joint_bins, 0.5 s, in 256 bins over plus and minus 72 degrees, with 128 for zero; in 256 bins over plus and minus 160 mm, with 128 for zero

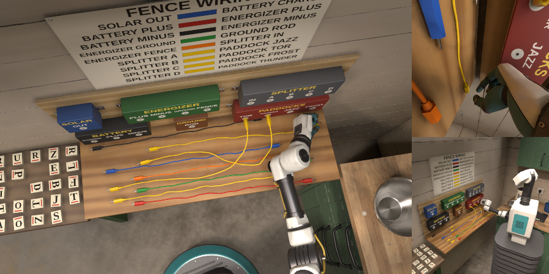R joints 17 29 74 -24 -50 -7, 515 -592 44, -2 -83 -56, 100 -3 1, 0, tips 15 35 123, 16 57 124, 6 43 73, -10 40 65, -22 39 58. Torso joints 428. Base. Camera 288 -89 1293, 25 -10 -96, -37 -93 0

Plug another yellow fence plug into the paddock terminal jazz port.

130 126 118 122 135 133 19 128 128 128 128 128 128 128 128 128 128 128 128 128 128 128 128 128 128 128
